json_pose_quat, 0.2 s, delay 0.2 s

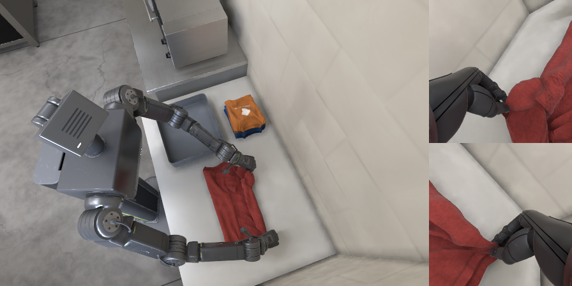R 627 -240 40, 7 2 -100, 92 39 7, 0, tips 13 29 105, 19 41 105, 5 42 106, -10 38 103, -23 40 92. L 564 67 61, 16 -3 -99, -96 21 -17, 0, tips 11 -32 105, 18 -42 105, 2 -41 106, -11 -39 102, -23 -40 92. Base. Camera 441 -277 1208, -4 40 -92, 100 -1 -5
{"right": {"position": [0.627, -0.240, 0.040], "rotation": [0.023, 0.550, 0.835, 0.027], "gripper": 0.000, "thumb": [0.013, 0.029, 0.105], "index": [0.019, 0.041, 0.105], "middle": [0.005, 0.042, 0.106], "ring": [-0.010, 0.038, 0.103], "little": [-0.023, 0.040, 0.092]}, "left": {"position": [0.564, 0.067, 0.061], "rotation": [0.055, -0.627, 0.774, -0.063], "gripper": 0.000, "thumb": [0.011, -0.032, 0.105], "index": [0.018, -0.042, 0.105], "middle": [0.002, -0.041, 0.106], "ring": [-0.011, -0.039, 0.102], "little": [-0.023, -0.040, 0.092]}, "base": [0.000, 0.000, 0.000]}

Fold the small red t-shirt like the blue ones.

{"right": {"position": [0.630, -0.238, 0.037], "rotation": [0.023, 0.551, 0.834, 0.028], "thumb": [0.015, 0.053, 0.094], "index": [0.015, 0.026, 0.098], "middle": [0.004, 0.035, 0.102], "ring": [-0.011, 0.038, 0.103]}, "left": {"position": [0.573, 0.070, 0.054], "rotation": [0.056, -0.627, 0.774, -0.064], "thumb": [0.015, -0.058, 0.094], "index": [0.017, -0.030, 0.100], "middle": [0.004, -0.032, 0.102], "little": [-0.023, -0.041, 0.092]}}
